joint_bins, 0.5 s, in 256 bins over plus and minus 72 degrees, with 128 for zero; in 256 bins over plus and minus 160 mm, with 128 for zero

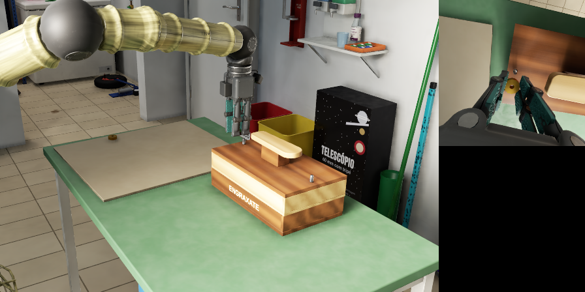R joints 123 39 48 77 -61 -78 -156, 875 -358 163, -2 0 -100, 2 -100 0, 25. Torso joints 527. Camera 291 -1533 633, 38 85 -37, 91 -41 0

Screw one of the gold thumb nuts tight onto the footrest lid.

128 128 128 127 128 128 127 34 128
